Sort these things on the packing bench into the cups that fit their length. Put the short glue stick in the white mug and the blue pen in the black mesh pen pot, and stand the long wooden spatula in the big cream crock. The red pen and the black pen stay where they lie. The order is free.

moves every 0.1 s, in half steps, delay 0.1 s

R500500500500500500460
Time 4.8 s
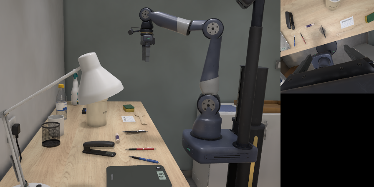C511 R507523604500600500488500599110e587480580

R495512493500496500460
R488528480502488501460
R479550467504478500460
R474566455507468499461
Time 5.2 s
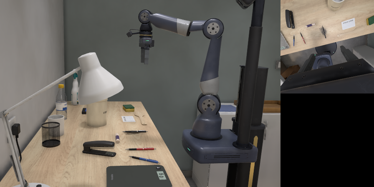C511 R506527601500600501482499598083e587480580

R467580447509460500500
R462588442511452501500
R461592441512448499500
R462588442511448497500
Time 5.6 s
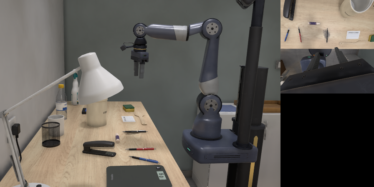C511 R498545589499600509452492587048e584480580

R465586446512448495500
R467586447512448495500
R466586448512448495500
R466584448513448493500
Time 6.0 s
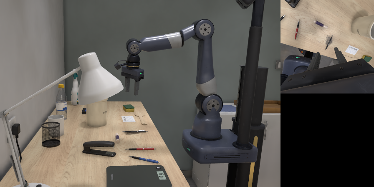C511 R490564577499598517422488561048e573481578

R466586448511448492500
R468590449512448490500
R467594451512450490500
R466598448513450489500
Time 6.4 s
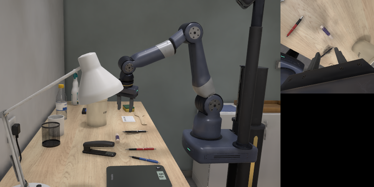C511 R483584566497596526404490525048e558486571

R469594455510456489500
R474586464509462491500
R484568478506472492500
R490552488505482496500
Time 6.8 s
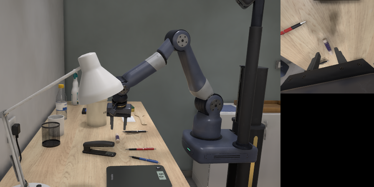C511 R476604557496594533400498494048e543495562

R496532495503490499500
hold
hold
hold
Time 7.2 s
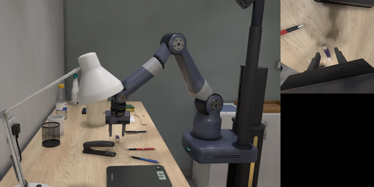C511 R475610555495594534401500487048e538499559

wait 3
R503498504
hold
hold
R501500503
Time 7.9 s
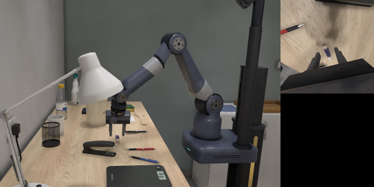C511 R476610556495594534401500487048e538498559

R504510502
R507522504
R507530504498502499500
R507530504
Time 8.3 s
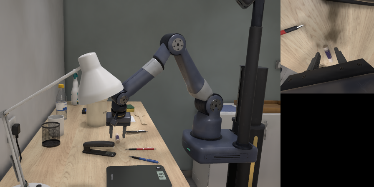C511 R476613556495594534401500488048e537499559

R506526505
R503518504
R502508501
hold
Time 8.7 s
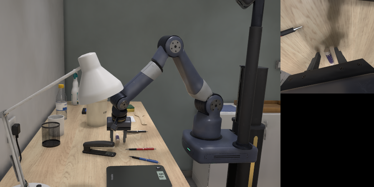C511 R477618557496594534401500488048e535501558

hold
R501498503500500500460
R501498503500500500460
R502500501500500500460
R502500501500500500465
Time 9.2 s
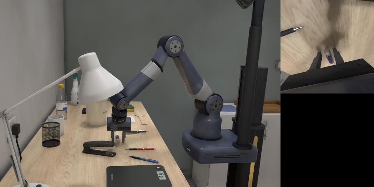C511 R477618557496594534401500488034e534502558

hold
hold
hold
hold
R499476502499502502500
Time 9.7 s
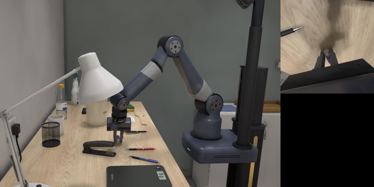C511 R477618557496594534401500488017e534502558

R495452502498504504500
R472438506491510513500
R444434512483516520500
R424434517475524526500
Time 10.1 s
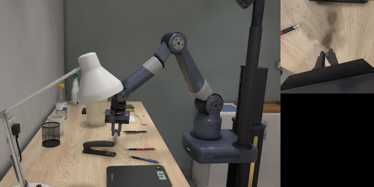C511 R473608557492595530400493494017e538498560

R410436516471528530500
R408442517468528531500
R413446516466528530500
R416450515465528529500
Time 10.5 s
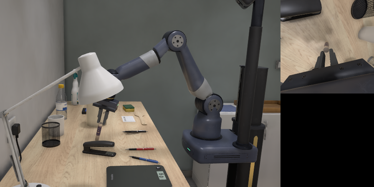C511 R454596561476596512405474518013e540496568

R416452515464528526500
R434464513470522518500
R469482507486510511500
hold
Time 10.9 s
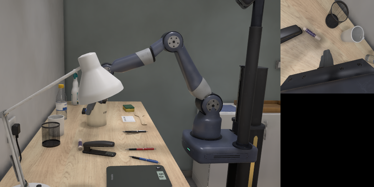C511 R438587564461592496415466541000e537496573

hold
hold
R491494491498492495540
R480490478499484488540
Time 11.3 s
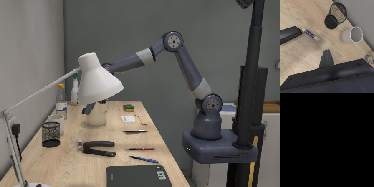C511 R438587563461592496415466540000e538496574

R474502468499476484540
R474516464496468482539
R479534467492462480500
R486548470490458477500
